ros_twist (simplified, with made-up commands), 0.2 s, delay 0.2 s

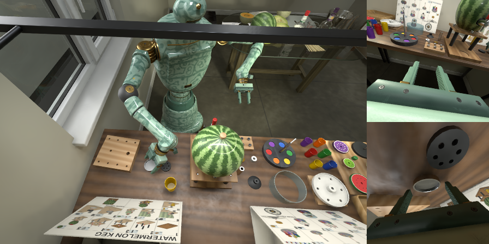R 610 -427 26, 4 -57 -82, 100 8 0, 84. L 479 247 96, 87 -39 -32, -42 -91 -2, 44. Base. Camera 958 -393 877, -51 23 -83, 40 92 1

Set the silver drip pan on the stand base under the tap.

right_twist: {linear: {x: 0.000, y: 0.002, z: -0.002}, angular: {x: 0.00, y: 0.00, z: 0.00}}
right_gripper: {position: 0.084}
left_twist: {linear: {x: 0.000, y: 0.000, z: 0.000}, angular: {x: 0.00, y: 0.00, z: 0.00}}
left_gripper: {position: 0.044}
cmd_vel: {linear: {x: 0.000, y: 0.000}, angular: {z: 0.00}}
